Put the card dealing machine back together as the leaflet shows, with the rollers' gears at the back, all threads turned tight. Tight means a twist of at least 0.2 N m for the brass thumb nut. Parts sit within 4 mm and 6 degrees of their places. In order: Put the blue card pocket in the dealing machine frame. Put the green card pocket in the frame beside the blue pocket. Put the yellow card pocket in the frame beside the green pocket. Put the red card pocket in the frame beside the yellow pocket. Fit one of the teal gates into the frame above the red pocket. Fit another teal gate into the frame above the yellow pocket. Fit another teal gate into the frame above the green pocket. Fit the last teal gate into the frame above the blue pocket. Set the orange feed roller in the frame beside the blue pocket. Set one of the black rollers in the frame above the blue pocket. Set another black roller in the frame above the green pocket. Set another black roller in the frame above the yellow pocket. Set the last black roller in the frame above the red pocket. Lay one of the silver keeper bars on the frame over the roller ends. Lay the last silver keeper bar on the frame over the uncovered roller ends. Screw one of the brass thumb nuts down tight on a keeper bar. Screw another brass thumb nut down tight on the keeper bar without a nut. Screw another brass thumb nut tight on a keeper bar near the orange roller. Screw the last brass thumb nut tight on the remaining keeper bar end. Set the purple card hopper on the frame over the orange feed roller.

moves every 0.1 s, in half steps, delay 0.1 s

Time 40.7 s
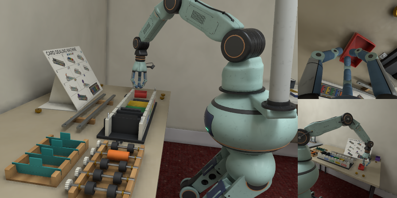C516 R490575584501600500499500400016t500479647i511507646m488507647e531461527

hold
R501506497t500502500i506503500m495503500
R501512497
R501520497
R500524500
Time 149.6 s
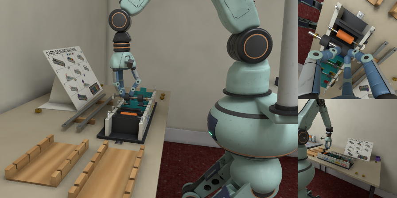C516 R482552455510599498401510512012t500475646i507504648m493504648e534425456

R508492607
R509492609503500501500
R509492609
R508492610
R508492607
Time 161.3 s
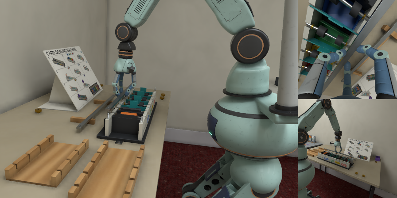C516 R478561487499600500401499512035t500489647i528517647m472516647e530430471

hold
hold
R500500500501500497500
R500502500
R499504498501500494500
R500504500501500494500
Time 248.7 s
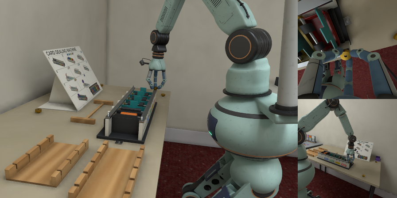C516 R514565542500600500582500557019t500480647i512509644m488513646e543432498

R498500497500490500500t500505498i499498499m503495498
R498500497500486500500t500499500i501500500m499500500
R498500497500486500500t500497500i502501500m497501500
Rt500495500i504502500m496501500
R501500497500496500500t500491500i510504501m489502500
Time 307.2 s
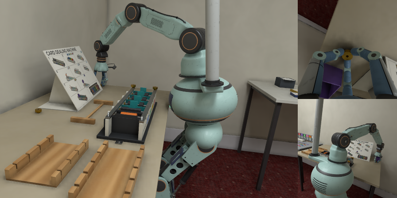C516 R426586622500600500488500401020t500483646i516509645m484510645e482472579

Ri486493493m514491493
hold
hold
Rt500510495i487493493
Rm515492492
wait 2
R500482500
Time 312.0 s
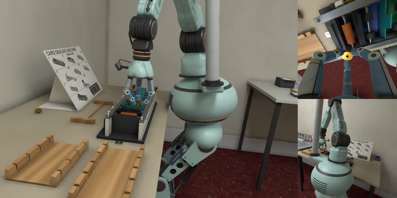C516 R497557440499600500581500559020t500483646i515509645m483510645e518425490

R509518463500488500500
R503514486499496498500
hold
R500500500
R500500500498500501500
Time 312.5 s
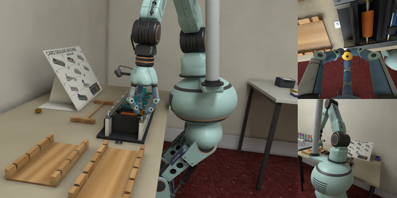C516 R499560430500600500573500568020t500483646i515509645m483510645e518429483

R500500500
hold
hold
hold
R501504502501500502500
R502506503
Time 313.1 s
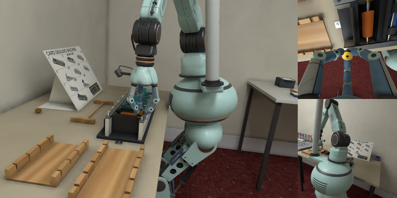C516 R499560430499600499573501568020t500483646i515509645m483510645e518429483

R502504503
hold
R500500500
hold
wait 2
R500502500499500503500
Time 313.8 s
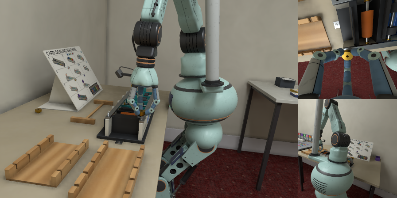C516 R500561431498600499573502568020t500483646i515509645m483510645e518430483

R500506500
R500510500501500502500
R500510500
R500510500
R500500500
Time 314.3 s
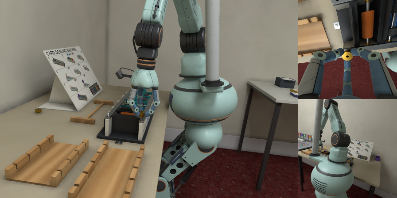C516 R500562431497600500573503568020t500483646i515509645m484509645e518430482

hold
hold
hold
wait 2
R500498500t499511495i485493493m517491491
R500494500
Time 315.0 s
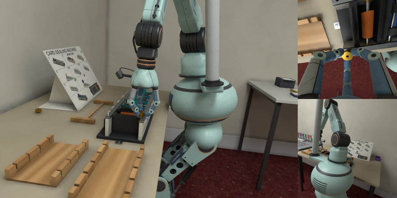C516 R499562431497600500573502568020t500483646i515509645m484510645e518430482

hold
hold
hold
R502500499
R502500499499500503500
R502502499t499511495i486493492m516492491
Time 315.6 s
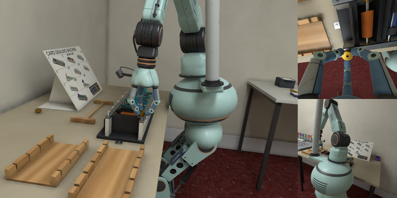C516 R500561431497600500573503568020t500483646i515509646m484510645e519430482

R502506499
R502510499501500502500
R500510500
R500510500
R500510500t499511495i485493492m517491491
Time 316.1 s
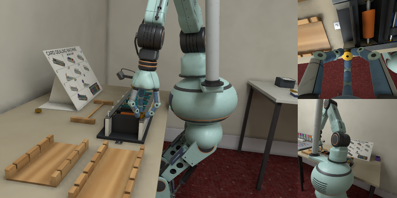C516 R500563431495600500573504568020t500483646i515509646m484510645e519430481

R500508500
hold
hold
R500500500
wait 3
Rt499507497i490496495m510494495
Rt500501499i498499499m502499499
Rt500498500i501501500m499501500
Rt500496500i503502500m497502500
Rt500493500i505503500m495503500
Rt500493501i506503501m493503501
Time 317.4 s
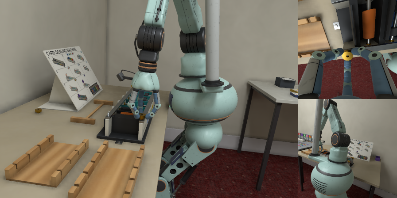C516 R500564431495600500573504568025t500481646i517510646m482511645e518431480

Rm496502501
hold
Rt500499500
hold
hold
R500500500499500496500
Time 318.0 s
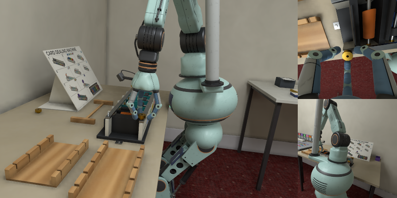C516 R500564431495600500573504568038t500473646i523513647m477514646e518431480

R500500500500500493500
R500498500500500493500
R500498500499500496500
R499498498
hold
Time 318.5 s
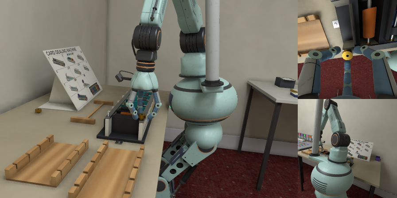C516 R500564431500600500573500568038t500473646i523513647m477514646e517431481

R500500500
hold
Rt500505500i495497500m507495500
R500500500500502500500m508495500
Rt500505500i495497500m504498500
R500500500500506500500t500505500i495497500m504498500
R500500500500510500500t500501500i497499499m502499500
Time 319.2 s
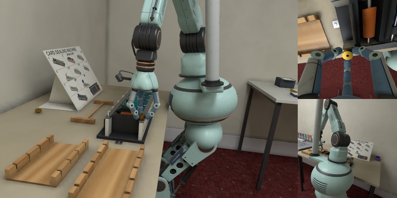C516 R500564431500600500574500568027t500478646i519511647m482510646e517431481

R500500500500518500500t500506497i490495495m509494496
R500500500500532500500t500507496i488493493m512493494
R500500500499556498500t500505497i491495495m509495495
R499498498499578498500t500506497i488495494m511493494
R499498498500594500500t500508497i485494493m513492493
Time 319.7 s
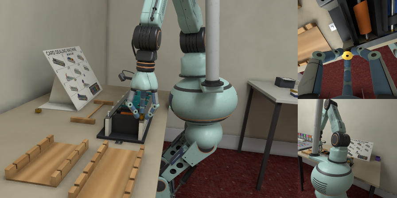C516 R500564431500600500586500552021t500482645i517508646m484510646e517431481

R499498498500604500500t500510495i483493491m515490491
R499498498500606500500t500512494i480491489m517489489
R500498500500608500500t500513494i479490488m519488488
R500498500500608500500t500514493i477490486m520487487
R499498498499608498500i478490487
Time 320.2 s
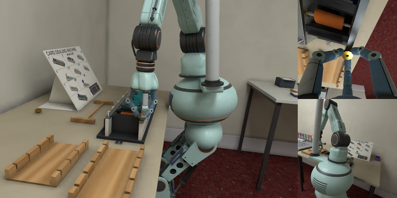C516 R500564431500600500589500454020t500482645i517508646m485510646e517431481

R499498498499608498500
R499498498500610500500
R500498500500610500500
R500498500500610500500
R498498501499608498500
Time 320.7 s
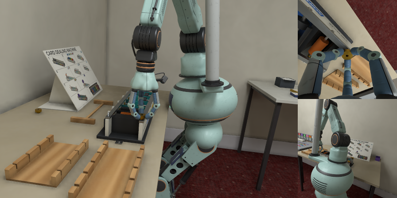C516 R500564431500600500509500400020t500482645i517508646m485509646e517432480

R500498500499608498500
R500498500500608500500
R500498500500608500500i478491487m519487487
R500498500500610500500
R500496500500610500500
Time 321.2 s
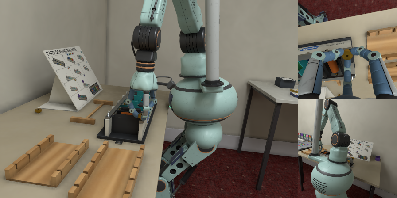C516 R500564431500600500421500439020t500482645i516508646m485509646e517432480

R500496500500610500500
R500498500500610500500
R500498500500608500500
R500496500498608501500
R500496500498608501500
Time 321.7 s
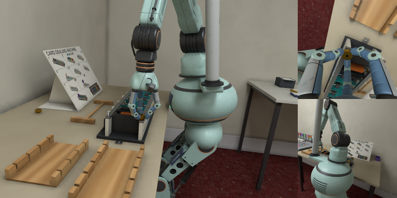C516 R500564431500600501407500536020t500482645i516508646m485509646e517432480

R500496500499608498500
R500496500499610498500
R500496500500600500500
R500496500500578500500
R500496500500552500500
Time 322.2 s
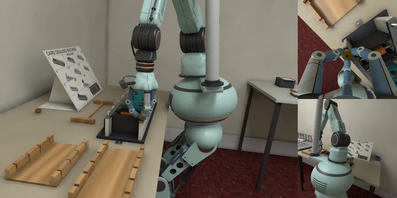C516 R500564431500600500478500598020t500482645i516508646m484509646e517432481

R500496500500526500500t500510495i483494491m516490491
Rt500509496i484495492m514491492
hold
hold
hold
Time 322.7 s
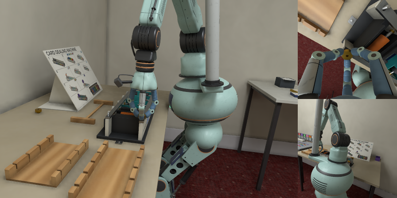C516 R500564431500600500503500600021t500482645i516509646m484509646e517432481

hold
R502494499
Rt500509496i485494493
Ri484493492m516490491
Rt500511495i482492490m518489490
Rt500513494i480490488m519488488
Rt500511495i482491490m517490490
R500494500500498500500t500505498i492496496m508495496
R500494500500496500500t500499500i501501500m499500500
R500496500500480500500t500497500i502502500m498501500
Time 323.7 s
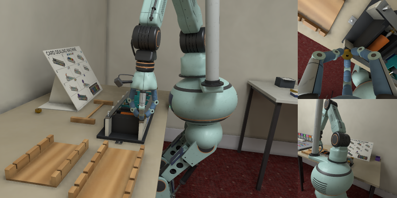C516 R500564431500600500501500600021t500482645i516509646m484509646e517431481

R500496500500460500500t500495500i504502500m496502500
R500498500500430500500i503502500
R500500500500404500500t500498500i503502500m497502500
R501502502500392500500t500498500i502501500
R501502502500390500500t500498501i502501500m498501500
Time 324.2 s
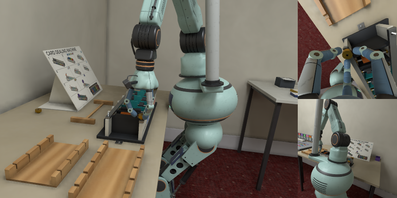C516 R500563431500600500445500584031t500477645i521512646m479512646e517431481

R500500500500388500500t500498501
R500500500500386500500
R500500500500390500500t500499500
R500500500498388501500
R500500500498388501500
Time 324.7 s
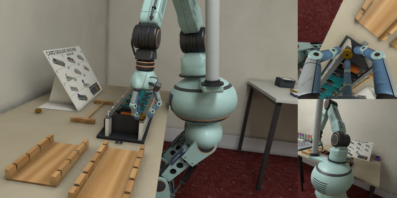C516 R500563431500600500400500496035t500474646i522513646m478513647e517431481

R500500500501388502500
R500500500501390502500
R500500500500388500500
R500500500500388500500
R500500500500386500500
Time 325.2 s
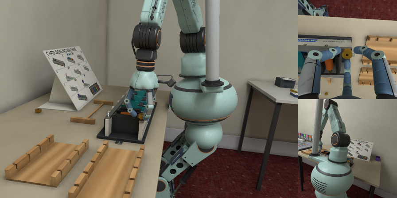C516 R500563431500600500454500411036t500474646i522513646m478513647e517431481

R500500500500390500500
R500500500501390502500
R500500500501388502500
R500500500500388500500
R500500500500390500500
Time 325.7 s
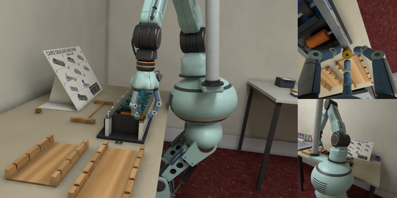C516 R500563431500600500544500410036t500474646i522513646m478513647e517431481

R500500500500390500500
R500500500501388502500
R500500500501390502500
R500500500500390500500
R500500500500390500500
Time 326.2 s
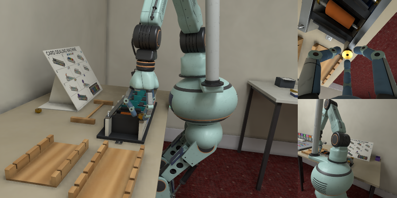C516 R500563431500600500600500492036t500474646i522513646m478513647e517431481

R500500500500388500500
R500500500500392500500
R500500500500414500500
R500502500500442500500
R500502500500470500500
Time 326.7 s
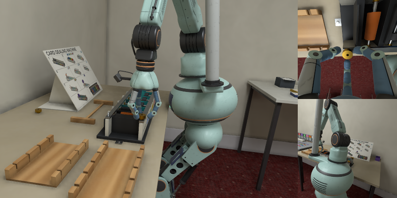C516 R500563431500600500564500577036t500474646i522513646m478513647e517431481

hold
hold
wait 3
R500502500
hold
hold
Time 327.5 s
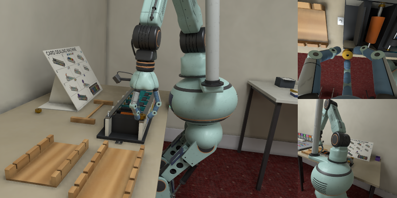C516 R500564431500600500553500585036t500474646i522513646m478513647e517432481

hold
R498500501t500504500i496498500m504498500
R498500501498502501500
R498500501498506501500t500504500i496498500m504498500
R500500500500508500500t500504500i496497500m504498500
R500500500500516500500t500504500i496498500m504498500
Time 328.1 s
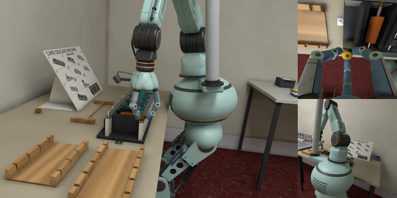C516 R500564431500600500555500583027t500478646i518511646m481511647e517431481

R500500500500526500500t500501500i498498499m503498499
R500500500500548500500t500506497i491495495m510494495
R500500500500570500500t500511495i486492492m515491491
R499500498500588500500t500509495i487495493m513491492
R499500498500600500500t500508496
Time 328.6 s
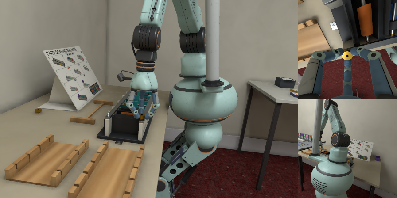C516 R500564431500600500585500552020t500482645i516507645m484510646e517431481

R499498498499606498500t500509496i486495493m513489492
R499498498499606498500t500511495i482493491m516487490
R499498498500606500500t500514493i479492488m519486487
R499498498500606500500m519485487
R499498498500606500500i479492488
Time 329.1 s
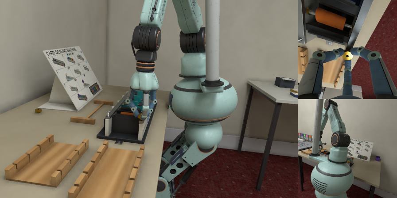C516 R500564431500600500591500459020t500483645i516508645m485510646e517432481

R499498498500606500500
R497498499498604501500
R497498499497606499500
R497498499499606498500
R497498499500606500500i479493488
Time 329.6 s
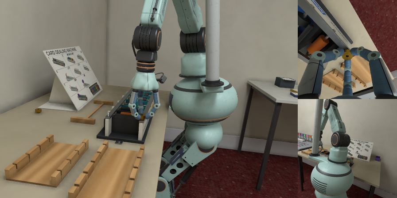C516 R500564431500600500516500401020t500483645i516508645m485510646e517431481

R497498499500606500500
R497498499499606498500
R496498501499604498500
R496498501500606500500i478494488
R497498499500608500500
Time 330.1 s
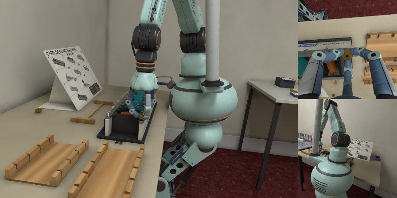C516 R500564431500600500427500432020t500482645i516507645m485510646e517432480

R497498502498606501500
R497498502498606501500
R498498501500604500500
R498498501499606498500
R499498503499606498500
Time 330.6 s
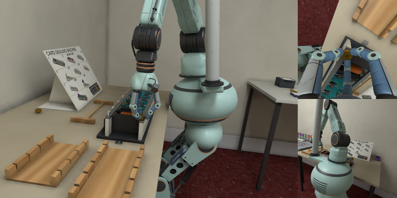C516 R500564430500600500403500523020t500482645i515508645m484509646e517432480

R499496503500606500500
R499498503500606500500
R499498503500604500500
R501496502500602500500
R500498500500586500500i479495489m520486487
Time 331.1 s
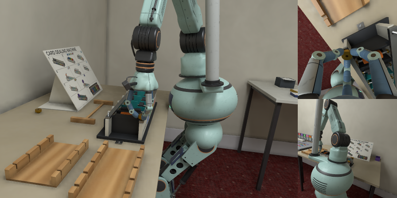C516 R500564431500600500466500594020t500482645i515508645m484509646e517432481

R500498500500560500500
R500496500500534500500
hold
Ri481493489m521487487
hold
